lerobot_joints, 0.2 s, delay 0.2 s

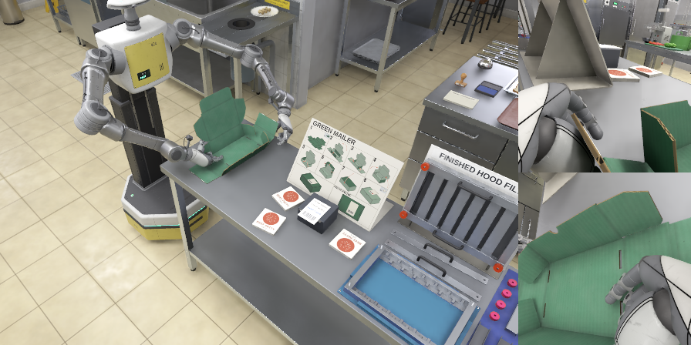R joints 76 53 -112 107 63 8 125, 577 -28 44, -35 91 -23, 77 14 -62, 68, tips 9 -10 130, 17 102 136, 7 47 80, -12 43 72. L joints 44 53 -49 79 113 -30 0, 730 227 17, -5 -72 -70, -96 23 -16, 29, tips 15 -19 122, 16 -82 124, 7 -47 80, -11 -43 71. Torso joints 745. Base. Camera 1723 -945 1245, -50 54 -68, 73 68 -1
{"right_j1.pos": 76.0, "right_j2.pos": 53.3, "right_j3.pos": -112.1, "right_j4.pos": 107.4, "right_j5.pos": 62.7, "right_j6.pos": 7.7, "right_j7.pos": 125.2, "right_grip.pos": 66, "right_thumb_x.pos": 9.0, "right_thumb_y.pos": -10.1, "right_thumb_z.pos": 130.3, "right_index_x.pos": 16.7, "right_index_y.pos": 101.6, "right_index_z.pos": 136.1, "right_middle_x.pos": 6.9, "right_middle_y.pos": 47.1, "right_middle_z.pos": 80.0, "right_ring_x.pos": -11.5, "right_ring_y.pos": 43.4, "right_ring_z.pos": 72.1, "left_j1.pos": 43.8, "left_j2.pos": 52.9, "left_j3.pos": -49.0, "left_j4.pos": 79.5, "left_j5.pos": 112.9, "left_j6.pos": -30.4, "left_j7.pos": -0.2, "left_grip.pos": 28, "left_thumb_x.pos": 14.5, "left_thumb_y.pos": -19.1, "left_thumb_z.pos": 122.1, "left_index_x.pos": 16.3, "left_index_y.pos": -82.0, "left_index_z.pos": 123.8, "left_middle_x.pos": 6.6, "left_middle_y.pos": -47.2, "left_middle_z.pos": 80.1, "left_ring_x.pos": -10.7, "left_ring_y.pos": -43.5, "left_ring_z.pos": 71.2, "t1.pos": 744.6, "forward.pos": 0.0, "left.pos": 0.0, "turn_left.pos": 0.0}

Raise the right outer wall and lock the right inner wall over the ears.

{"right_j1.pos": 78.2, "right_j2.pos": 50.6, "right_j3.pos": -118.3, "right_j4.pos": 105.0, "right_j5.pos": 63.4, "right_j6.pos": 13.0, "right_j7.pos": 128.5, "right_grip.pos": 79, "right_thumb_x.pos": 8.6, "right_thumb_y.pos": -12.6, "right_thumb_z.pos": 129.7, "right_index_x.pos": 5.5, "right_index_y.pos": 124.8, "right_index_z.pos": 126.2, "right_middle_x.pos": 6.9, "right_middle_y.pos": 47.1, "right_middle_z.pos": 80.1, "right_ring_x.pos": -10.6, "right_ring_y.pos": 48.8, "right_ring_z.pos": 77.0, "left_j1.pos": 52.3, "left_j2.pos": 52.1, "left_j3.pos": -55.4, "left_j4.pos": 78.2, "left_j5.pos": 107.4, "left_j6.pos": -39.9, "left_j7.pos": 2.1, "left_grip.pos": 29, "left_thumb_x.pos": 14.9, "left_thumb_y.pos": -19.6, "left_thumb_z.pos": 122.4, "left_index_x.pos": 16.3, "left_index_y.pos": -81.9, "left_index_z.pos": 123.8, "left_middle_x.pos": 6.6, "left_middle_y.pos": -47.3, "left_middle_z.pos": 80.2, "left_ring_x.pos": -10.7, "left_ring_y.pos": -43.5, "left_ring_z.pos": 71.0, "t1.pos": 743.1, "forward.pos": 0.2, "left.pos": 0.1, "turn_left.pos": 0.0}
